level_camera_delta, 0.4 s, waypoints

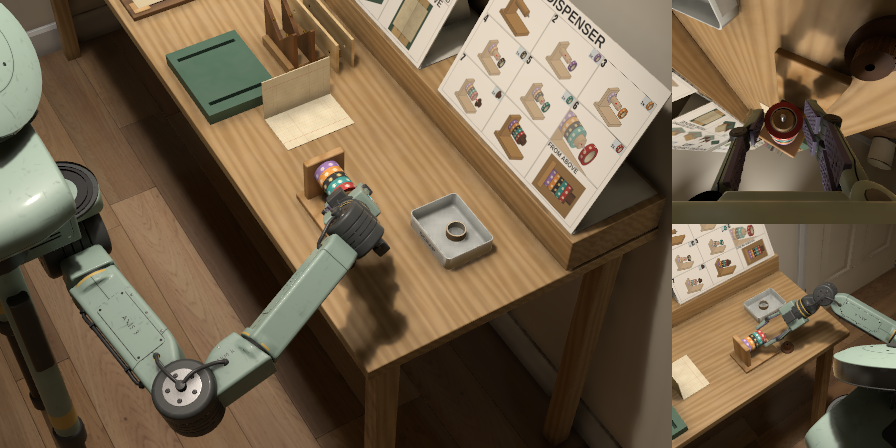R 10 1491 1314, -4 61 79, -75 50 -42, 51. Base. Camera 1571, -1 76 65, 100 1 0

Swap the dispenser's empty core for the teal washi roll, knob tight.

R500500500500500500511 B500500500
